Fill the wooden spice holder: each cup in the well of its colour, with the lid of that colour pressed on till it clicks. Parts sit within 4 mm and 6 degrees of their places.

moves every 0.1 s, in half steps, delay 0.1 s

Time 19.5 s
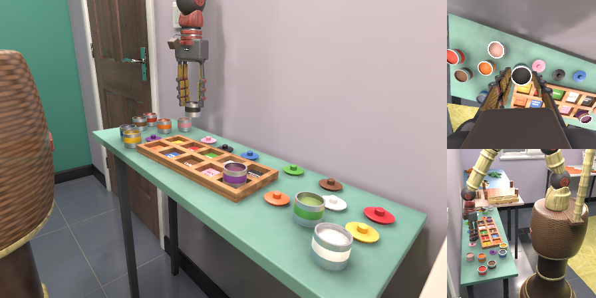C520 R481534451501600503588501453048e431382408

R555498402
R557496402
R557496402
R557496402
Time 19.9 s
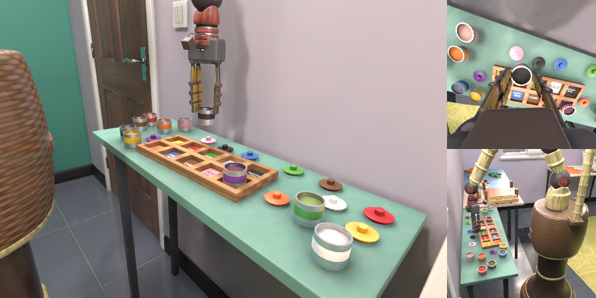C520 R493534431501600503588501453048e438381397

R557498402
R557498404
R557496404
R557496402
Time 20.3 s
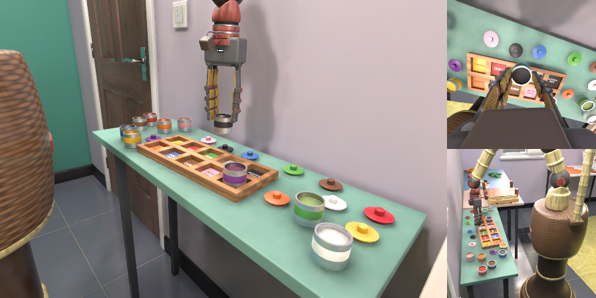C520 R505534410501600503588501453048e444381386

R557498404
R555504407
R550508415
R535512440
